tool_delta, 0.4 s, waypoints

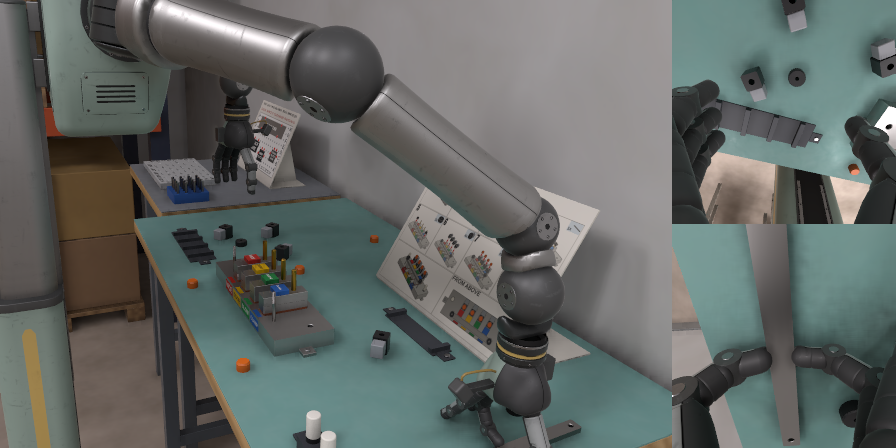R 241 532 660, 0 100 2, -46 -1 89, 14, tips 0 -18 129, 23 95 135, 0 13 130, -23 95 136. L -220 379 1409, 0 100 0, 62 0 -78, 102, tips 0 61 145, 23 -59 147, 0 -59 147, -23 -59 147. Base. Camera 534, 1 32 95, 100 -4 0

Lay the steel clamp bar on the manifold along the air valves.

R500498484502500500486t500514491i500492505m500478485r500492505 L500501500500500500501t500500500i500500500m500500500r500500500 B500500500
